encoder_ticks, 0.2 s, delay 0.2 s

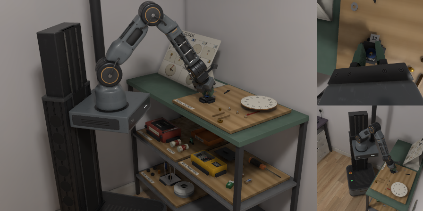R joints -30 33 115 80 22 66, 449 306 62, 18 54 -82, 95 -32 0, 27. Torso joints 518. Base. Camera 793 -1488 765, -30 87 -39, 95 31 -4
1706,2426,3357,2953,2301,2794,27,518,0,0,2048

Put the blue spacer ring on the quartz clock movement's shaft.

1707,2436,3357,2976,2300,2769,0,518,0,0,2048
